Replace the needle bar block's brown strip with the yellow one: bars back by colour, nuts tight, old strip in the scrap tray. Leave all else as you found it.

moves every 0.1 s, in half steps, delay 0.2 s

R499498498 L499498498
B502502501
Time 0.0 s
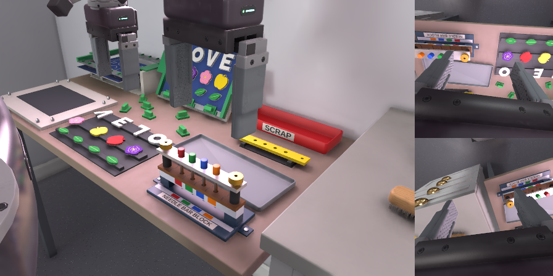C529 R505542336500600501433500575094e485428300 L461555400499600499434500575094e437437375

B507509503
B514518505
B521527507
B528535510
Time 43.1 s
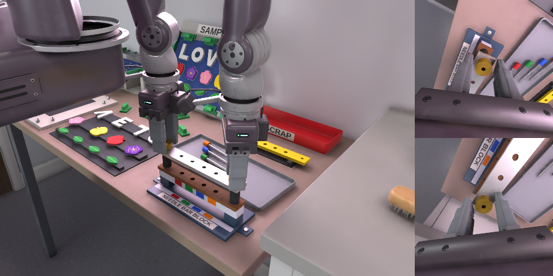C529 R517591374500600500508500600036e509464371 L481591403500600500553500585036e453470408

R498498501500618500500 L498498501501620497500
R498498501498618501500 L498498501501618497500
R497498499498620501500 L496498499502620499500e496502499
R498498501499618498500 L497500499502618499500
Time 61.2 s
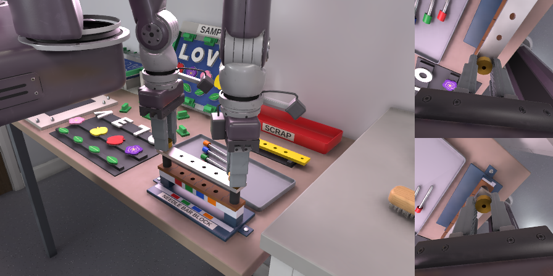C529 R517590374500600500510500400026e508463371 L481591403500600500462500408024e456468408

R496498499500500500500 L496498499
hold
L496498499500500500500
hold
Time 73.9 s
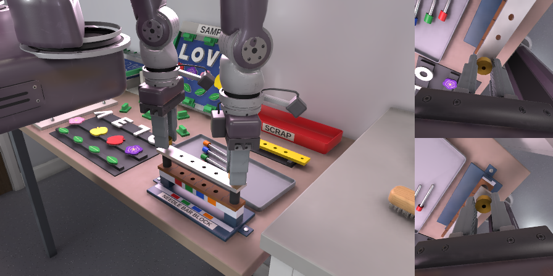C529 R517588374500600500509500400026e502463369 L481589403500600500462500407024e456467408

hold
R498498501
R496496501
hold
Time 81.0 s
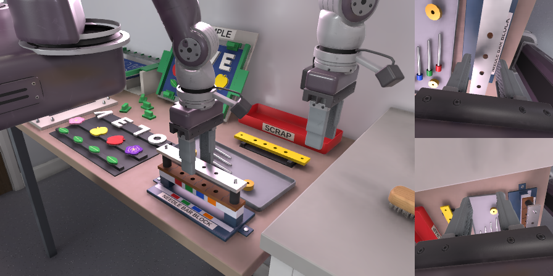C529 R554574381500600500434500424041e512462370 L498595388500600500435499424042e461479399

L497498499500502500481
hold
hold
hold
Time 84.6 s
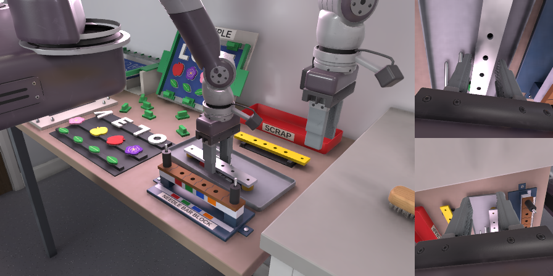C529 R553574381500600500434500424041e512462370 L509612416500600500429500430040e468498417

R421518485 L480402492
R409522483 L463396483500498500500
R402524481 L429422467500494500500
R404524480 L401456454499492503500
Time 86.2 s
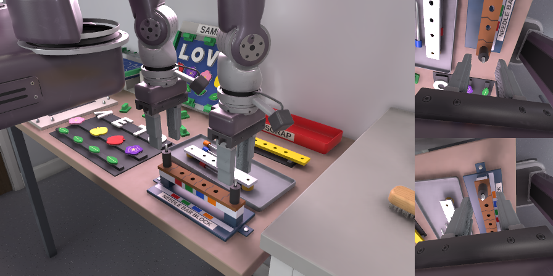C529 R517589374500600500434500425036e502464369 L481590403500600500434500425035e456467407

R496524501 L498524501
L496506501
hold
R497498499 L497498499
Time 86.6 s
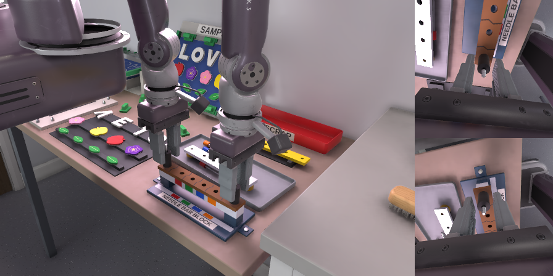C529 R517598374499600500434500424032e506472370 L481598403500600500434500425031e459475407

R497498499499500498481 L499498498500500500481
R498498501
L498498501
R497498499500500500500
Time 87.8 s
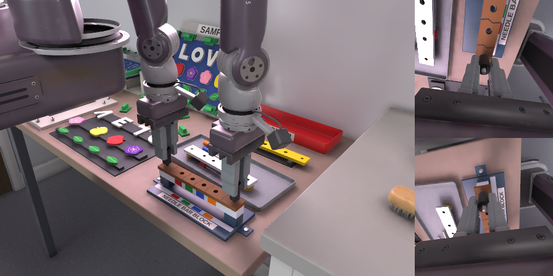C529 R517595374500600500434500425018e505469370 L481595403500600500434500425018e458472407

R499444504 L499444504
R507454532 L510454530
R515468562 L525468561
R526494593 L542494591
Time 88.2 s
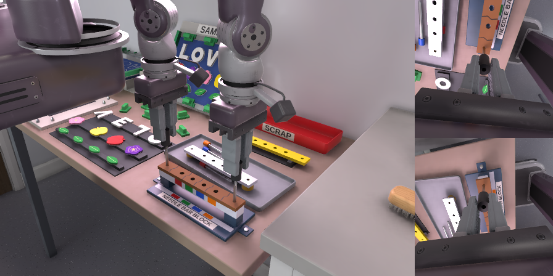C529 R517582375501600500434501425018e499457370 L481582404500600500434500425018e453461410

R532520610 L548520608
R531552601 L548548602
R520576578 L536572581
R508586542 L518586547
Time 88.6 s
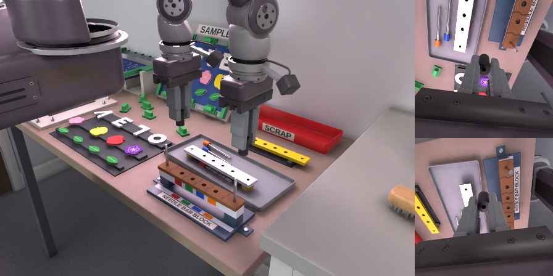C529 R522581392500600499435499424018e500459379 L489582420499600499434499425018e456463420

R500584513 L503588516
R497566499 L497570499
R495544498 L497548497
R496522499 L497524499
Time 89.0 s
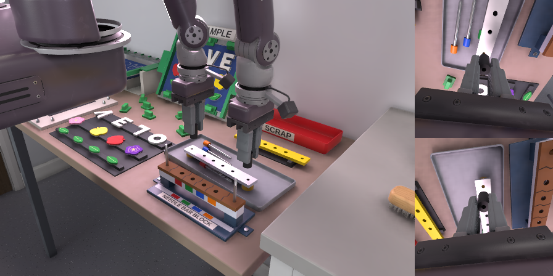C529 R525599402499600500435499424018e507476388 L495599432499600500434499425018e462480428

hold
R498500501 L496500499
hold
hold
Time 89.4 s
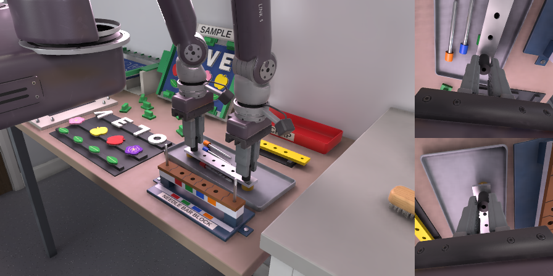C529 R525605402500600500435500424018e508481390 L494606432500600500434500425018e464485428

hold
L498500501
L498502501
hold
hold
L498498501
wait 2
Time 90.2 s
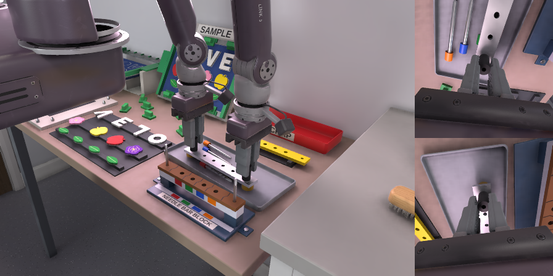C529 R525605402500600500434500424018e508481390 L494606432500600500434500425018e464486428

hold
R497500499499500498514 L497498499500500500514
hold
R497500499500500500500
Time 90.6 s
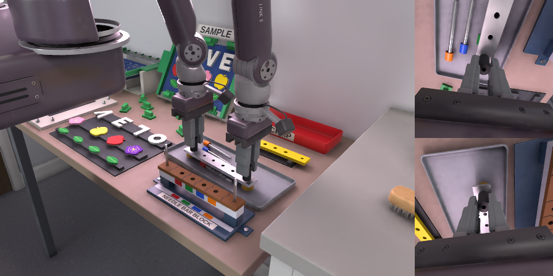C529 R525605402500600500434500424032e508481390 L494606432500600500434500425018e464485428

hold
hold
hold
R498484501 L498488501
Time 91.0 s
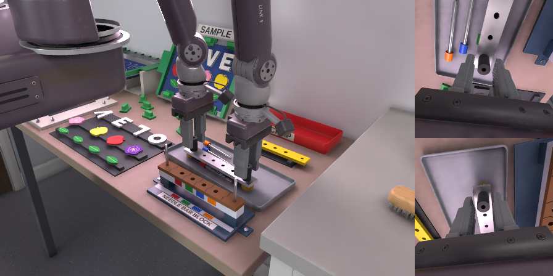C529 R525605402500600500434500424033e508481390 L494605432499600500434500425032e464485428

R498468501 L498472501
R496446501 L496450499
R495430498500500500503 L495428498499500498503
R491416486 L490414482
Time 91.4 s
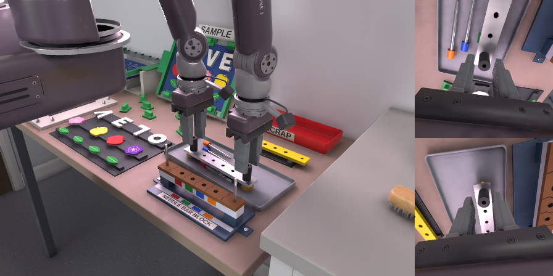C529 R525599402500600500434500425033e506475388 L494600432500600500434500425032e462480428

R484412467498500501505 L481410464500500500505
R475436441 L468436437
R466464419500500500506 L459466411501500502506
R460490408 L453490402
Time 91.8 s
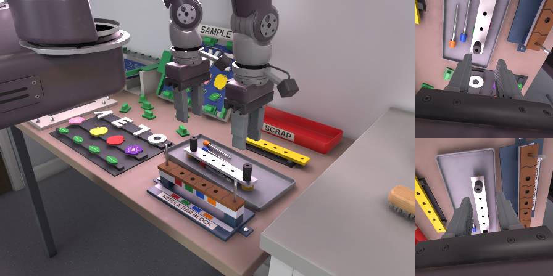C529 R523583397501600500434501424041e502463384 L492584426501600500434501425040e458468425

R461506412 L455506406498500501500
R471528436 L466530431
R483548463 L477550459
R490558484 L490560482
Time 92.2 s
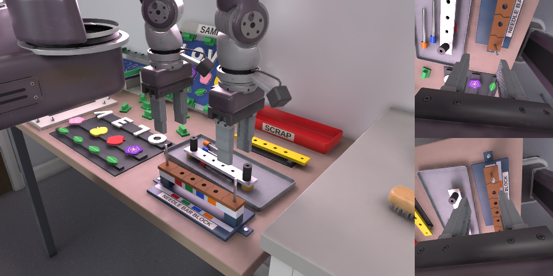C529 R516582379501600501434501425047e499457373 L483583407500600501434501425046e454462412

R496558495498500501496 L496560495498500501497
R498556501 L497560499
R498554501e532552512 L497556499
R497546499e544544517 L497546499
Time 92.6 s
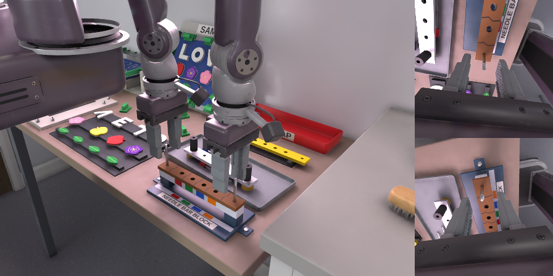C529 R515595376500600500434500424043e505467372 L481596403499600500434499425043e457471408

R497536499e534534512 L500536500e506522498
R498518501e515518506 L498520501e506514498
Re506504500 Le502506499
hold
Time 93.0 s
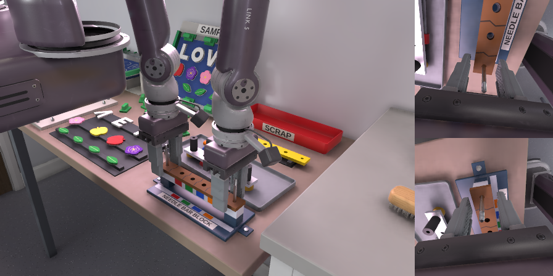C529 R515605376500600500434500424043e512478375 L481606403500600500434500425043e461482407

hold
hold
hold
R498498501500500500481 L498498501500500500480
hold
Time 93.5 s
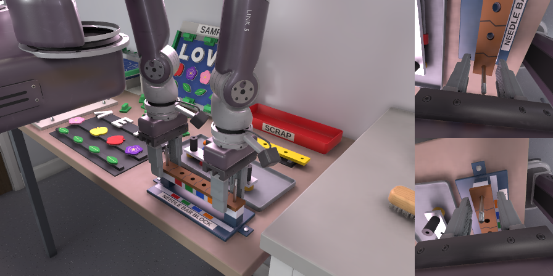C529 R515605376500600500434500424043e512478375 L481606403500600500434500425043e461482407

hold
hold
R497498499500500500491
R497496499 L498496501500500500491
R497488499 L498490501
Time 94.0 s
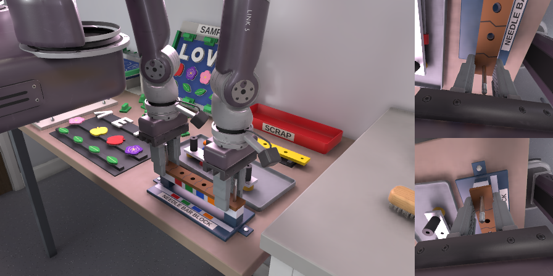C529 R515605376500600500434500424031e512478375 L481606403500600500434500425030e461482407

R497478499 L496480499
R496470499 L496468499
R498460501e497464497 L496460501e494482500
R498454501 L498454501
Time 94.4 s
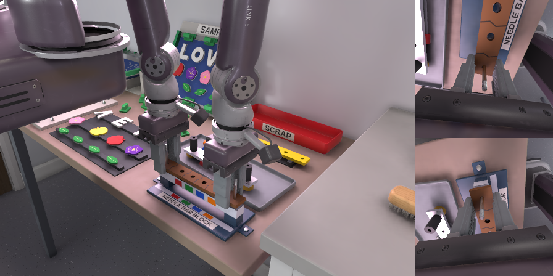C529 R515603376500600500434500425031e512476375 L481604403500600500434499425030e460480407

R498454501 L498452501
R497454499 L498454501
R497454499 L498454501
R505450507 L503450508500498500513
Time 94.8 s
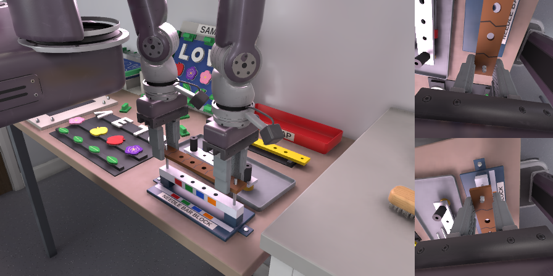C529 R515594376500600500434500425031e510467374 L481595403500600500434500425030e457472408

R516446522 L516446522
R539456546 L538454548
R567478576 L565476577
R584494596 L581494595
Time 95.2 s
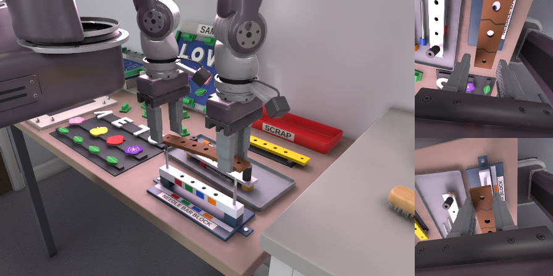C529 R516583378500600500434500424031e506457374 L483584405500600500434500424043e454463410

R588498603 L586500602502500499500
R587502605504500499500 L558498588
R582504609505500496500 L506490559
R576510616508500493500 L456482545
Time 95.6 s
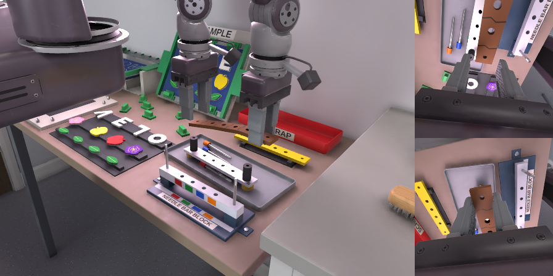C529 R533580396500600499434499424031e509458383 L499581424499600499435499424043e459467422

R572516623513502489500 L425474553
R570520628514502487500 L422474557
R571522632514502487500 L438478547
R572524630516502486500 L461488528
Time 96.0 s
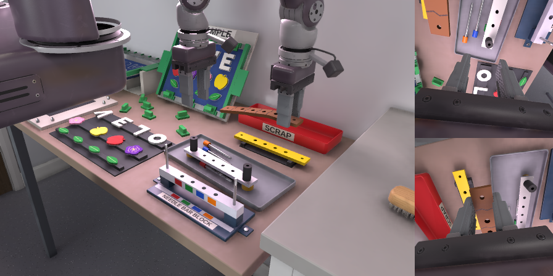C529 R550583421503600503434505425031e515469395 L493578436500600500435500424043e455462430

R572524630516502486500e523584554 L482494510e492496507
R561532610515500488500 Le500500500
R543550580512500492500
R525558548508500493500
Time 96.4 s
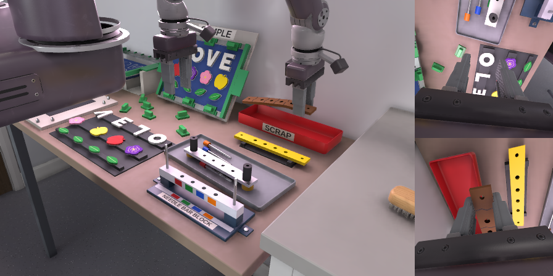C529 R565588449512599512434517427031e519486406 L485575443501600500435500424043e450457434

R509558520
R499556504
R497558499
R497552499
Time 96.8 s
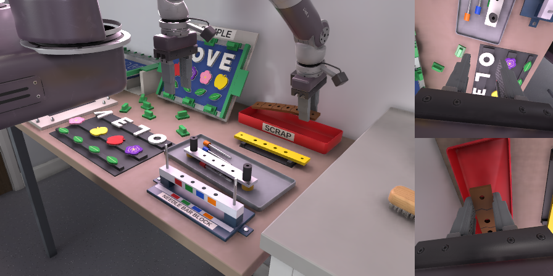C529 R572600461516597517434523428031e520507410 L485575443500600500435500424043e450457434

R497544499
R497530499
hold
hold
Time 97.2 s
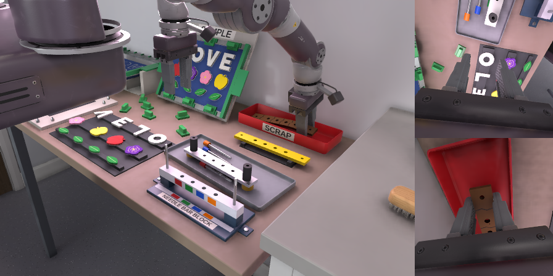C529 R572611461516597517435523428031e518523408 L485575443500600500435500424043e450457434

hold
hold
hold
R495498498500500500510
R495498498500500500508
